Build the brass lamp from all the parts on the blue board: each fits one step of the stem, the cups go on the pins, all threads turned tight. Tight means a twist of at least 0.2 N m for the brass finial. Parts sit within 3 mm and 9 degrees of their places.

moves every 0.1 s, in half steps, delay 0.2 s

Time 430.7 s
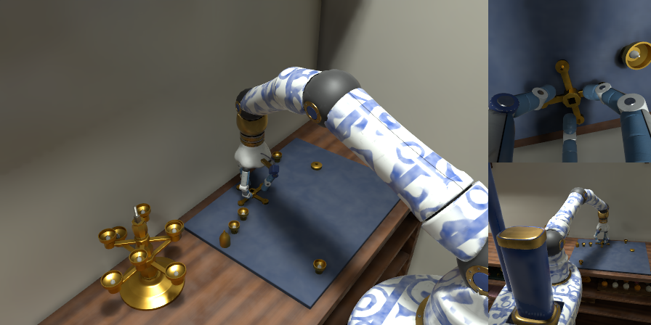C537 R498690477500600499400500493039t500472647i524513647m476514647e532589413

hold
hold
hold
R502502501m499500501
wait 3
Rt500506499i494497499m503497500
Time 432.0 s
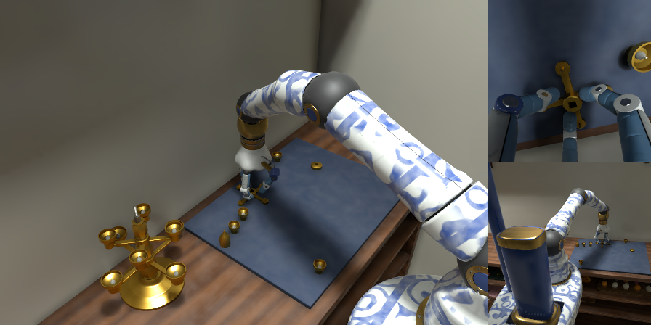C537 R499691477499600500400499493029t500478647i520510646m480512646e532590414

Rt500505500i494498499m504498500
Rt500505500i494498499m499500500
Rt500505500i498501499
Rt500502499i494499498m504498499
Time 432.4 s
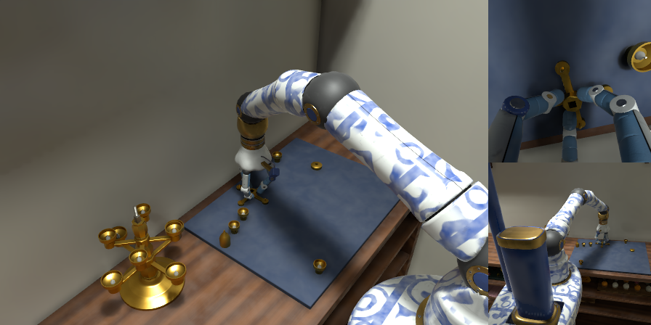C537 R498691477499600500400499493021t500484647i518508647m482510647e532590414

Rt500506496i488495494m511494495
Rt500510494i482491491m516490492
Rt500512494i481490490m517490491
Ri481491490
Ri482492490m516491492
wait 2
R501478498
R498452496
R485422482
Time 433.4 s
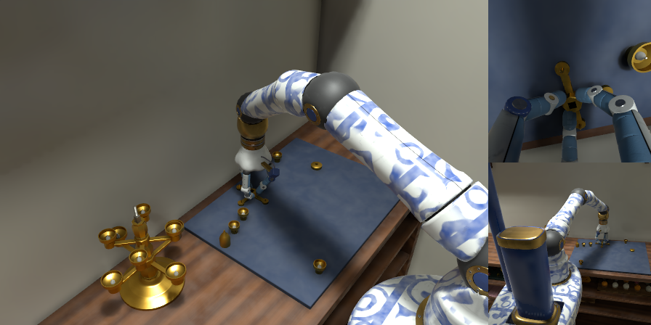C537 R499691477500600500400500493018t500486646i516507647m483510646e532590414

R471406465
R455402446500498500500
R445408435
R441412427501498498500
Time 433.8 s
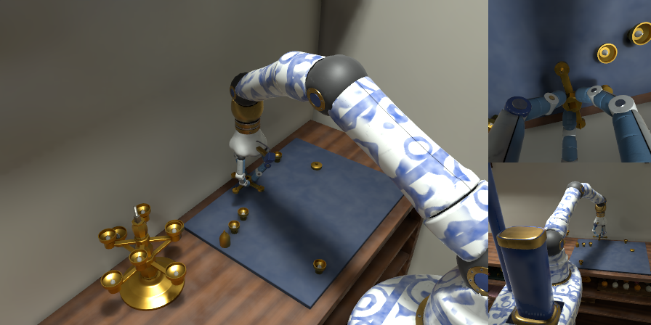C537 R495675472499600500400499493018t500486646i516507647m483510646e533581409

R439414423
R436414421500498500500i481493491
R436416424e486472446
R437420422498498499500
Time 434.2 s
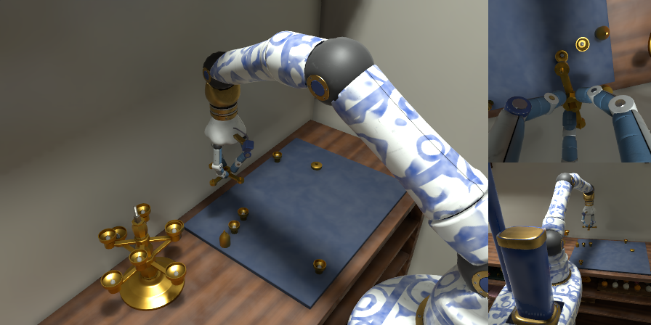C537 R482656456500600501400500491018t500486646i516507647m483510646e530569397

R434424420498496499500
R430434415
R428446411500498500500
R424462406
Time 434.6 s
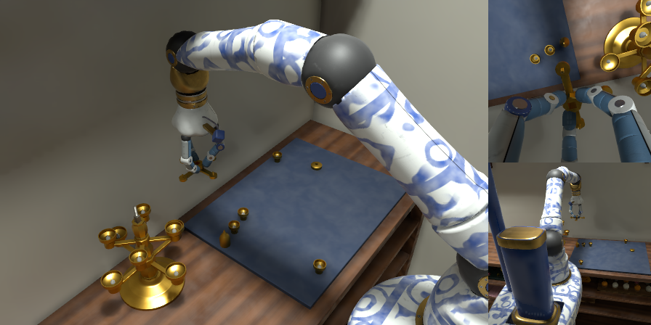C537 R468640440500600501401500489018t500487646i516508647m483509646e528564386

R424476403500498500500
R429490406i482493490m517492491
R435496415499498502500
R452500437
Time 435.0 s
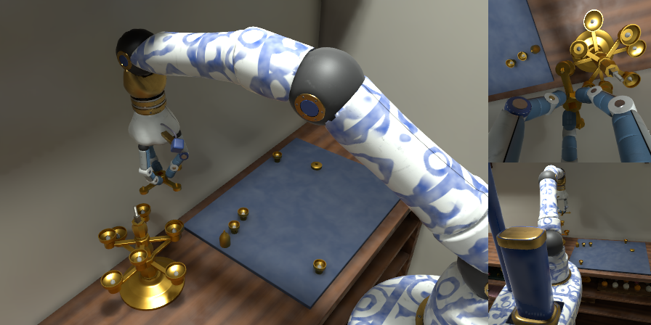C537 R453633420501600502401501488018t500487646i516508647m483509646e522565378

R468500458
R485500480
hold
hold
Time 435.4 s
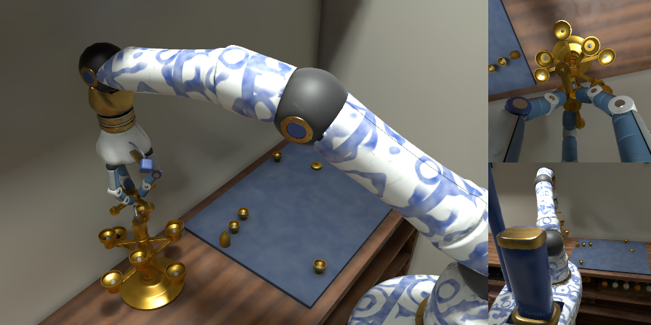C537 R444633408500600501401500488018t500487646i516508647m483510646e517569373

hold
R500498500
hold
R502502501
R502508501
R502510501499498502500
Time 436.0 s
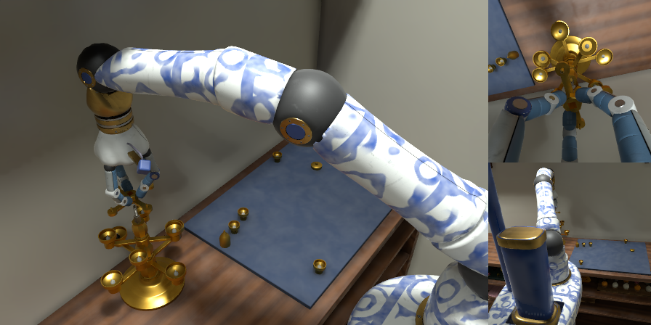C537 R443633407500600501401500488018t500487646i516508647m483510646e517569372

R502510501
R502508501499500502500
R502510501499500502500i481493490m518493491
R500510503
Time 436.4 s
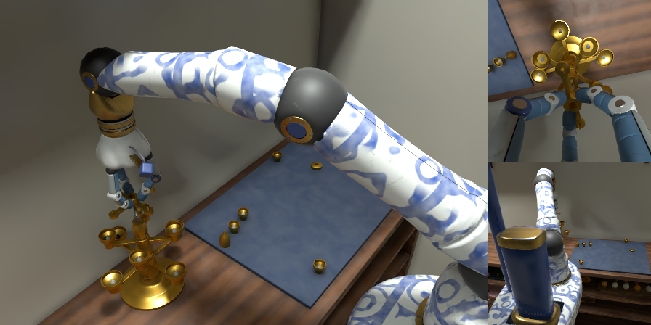C537 R443635408499600501401499487018t500487646i516508647m483510646e517569373

R502510501
R500510500
R498508499
R500510500
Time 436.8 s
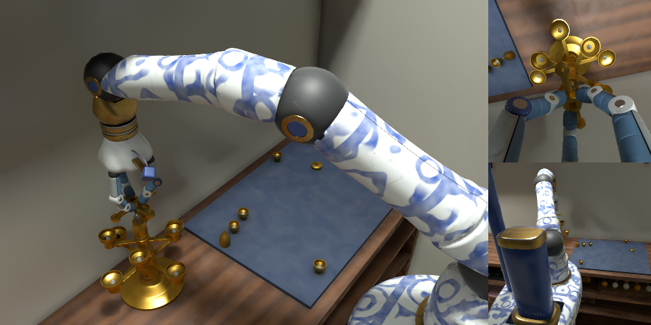C537 R443637408499600500401499487018t500487646i516508647m483510646e517569373

R500510500
R501510498
R501510498
R502510501
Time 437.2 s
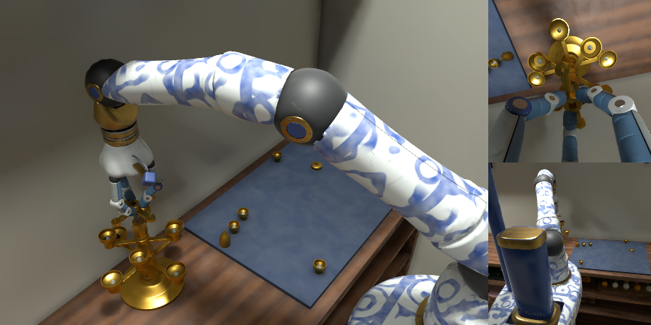C537 R443640408499600500401499487018t500487646i516508647m483510646e517569373

R502508501
R500510500
R500510500
R500510500
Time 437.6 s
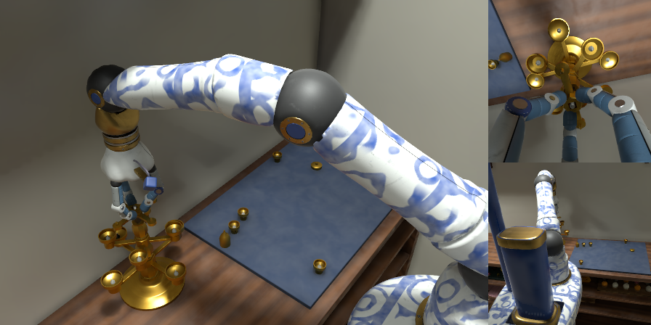C537 R443642408499600500401499487018t500487646i516508647m483510646e517569373

R502512501t499510495i480495490m517492491
R499512502
R499510502
R499508502
